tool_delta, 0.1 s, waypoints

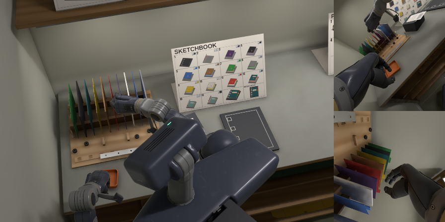R -239 1226 1070, -29 42 86, -95 -5 -30, 11, tips 15 34 124, 23 60 125, 6 60 125, -10 40 66, -21 39 59. L -270 1283 691, 2 99 14, -10 14 -99, 8, tips 15 -31 124, 15 -62 125, 6 -44 74, -10 -40 66, -22 -39 60. Base. Camera 1422, -3 77 63, 100 4 0

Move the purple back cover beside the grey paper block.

R532498515500498500501t500499500i500500500m500500500r500500500l500500499 L500500500500500500501t500500500i500499500m500500500r500500500l500500500 B500500500
